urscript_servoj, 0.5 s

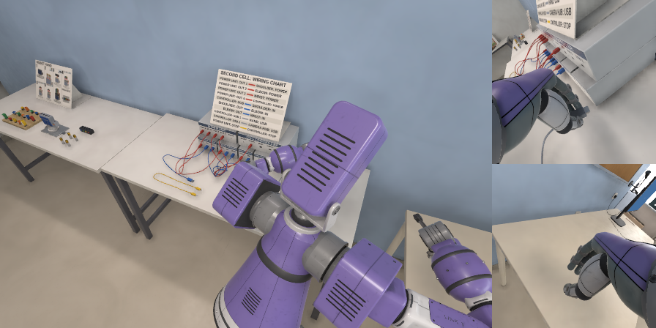R joints 82 71 -68 127 41 -88 94, 467 -307 192, 7 6 -100, 78 -62 2, 25, tips 15 27 124, 24 67 125, 7 66 125, -10 41 66. L joints 62 43 -41 90 19 -115 118, 509 388 106, 11 4 -99, 15 -99 -2, 12, tips 15 -32 124, 23 -59 125, 7 -59 125, -10 -42 56. Torso joints 468. Base. Camera -326 -223 1113, 48 54 -69, 73 -69 -3
servoj([1.4331, 1.2447, -1.1840, 2.2097, 0.7154, -1.5272, 1.6442]) # right
rq_move(188) # right
set_thumb([0.015, 0.027, 0.124]) # right
set_index([0.024, 0.067, 0.125]) # right
set_middle([0.007, 0.066, 0.125]) # right
set_ring([-0.010, 0.041, 0.066]) # right
servoj([1.0802, 0.7512, -0.7077, 1.5716, 0.3244, -2.0041, 2.0647]) # left
rq_move(224) # left
set_thumb([0.015, -0.032, 0.124]) # left
set_index([0.023, -0.059, 0.125]) # left
set_middle([0.007, -0.059, 0.125]) # left
set_ring([-0.010, -0.042, 0.056]) # left
set_torso([0.468])
set_base([0.000, 0.000, 0.0000])

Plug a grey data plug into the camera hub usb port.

servoj([1.4332, 1.2438, -1.1842, 2.2085, 0.7149, -1.5279, 1.6435]) # right
rq_move(187) # right
set_thumb([0.015, 0.026, 0.124]) # right
set_index([0.024, 0.066, 0.125]) # right
servoj([0.8772, 1.0010, -0.5201, 1.7175, 0.4577, -1.9862, 2.0880]) # left
rq_move(255) # left
set_thumb([0.018, -0.052, 0.117]) # left
set_index([0.022, -0.049, 0.122]) # left
set_middle([0.005, -0.050, 0.121]) # left
set_ring([-0.010, -0.042, 0.057]) # left
